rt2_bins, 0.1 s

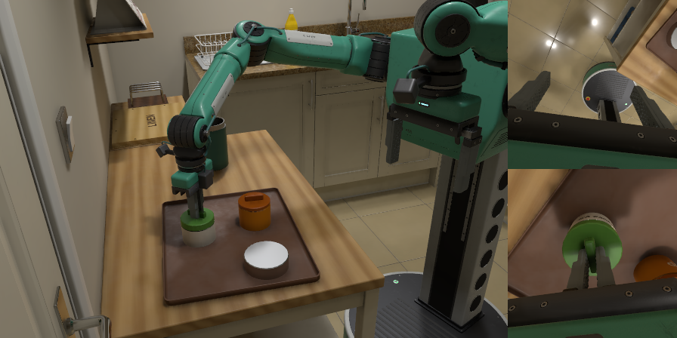R 735 -213 83, 0 0 -100, -86 -51 0, 11. L 586 285 346, 0 0 -100, 0 -100 0, 110. Base. Camera 1133 643 661, -49 -74 -45, -82 57 -4

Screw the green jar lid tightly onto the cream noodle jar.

0 127 128 129 130 128 121 255 128 128 128 128 128 128 0 128 128 128
